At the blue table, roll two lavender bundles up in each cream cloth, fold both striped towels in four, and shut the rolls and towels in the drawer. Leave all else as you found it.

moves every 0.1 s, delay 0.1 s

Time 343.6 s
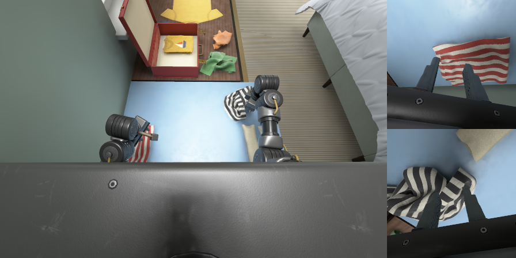C566 R569677362499600510451508413036e563630279 L442661319501596528449524417040e420637235 E500566

R499512494497483498500
R499513495497484499500
R499515495497484500500
R500516495497484500500
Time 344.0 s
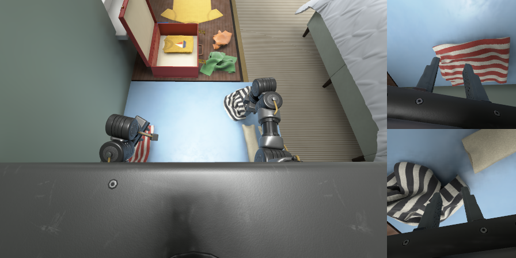C566 R568682360500600506474505404033e564630279 L442661319501596528449524417040e420637235 E500566

R500516495497484499500
R500515495497485499500
R500509497498490500500
hold
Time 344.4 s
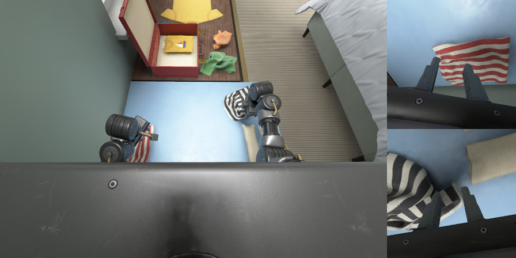C566 R568689357500600500498500400033e566630280 L442661319501596528449524417040e420637235 E500566

R499500500
hold
hold
hold
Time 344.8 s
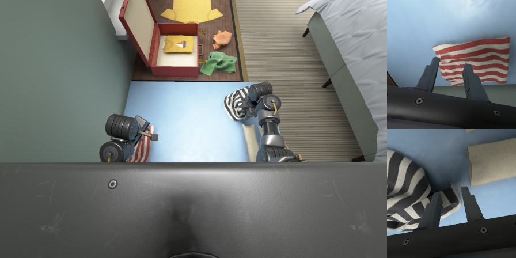C566 R568690357500600500500500400033e565630280 L442661319501596528449524417040e420637235 E500566

R500504500500500500497
R500508499500500500495
R500510499
R500510499
R500510499
